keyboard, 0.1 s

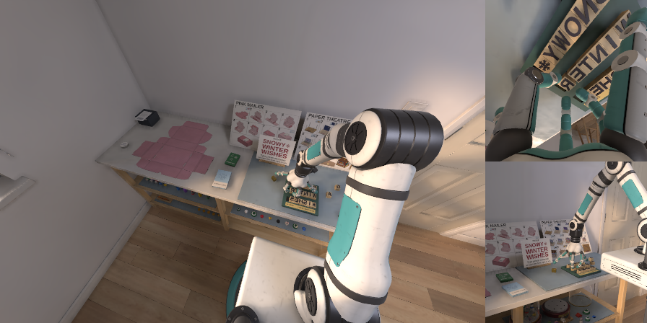R 272 775 429, 0 100 0, -51 0 -86, 36, tips 0 -26 147, 111 -36 131, 16 21 146, -15 21 146, -113 -37 129. Base. Camera 828, 0 78 62, 100 0 0

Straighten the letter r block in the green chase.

> a1 f5 x10 middle -2 -3 0
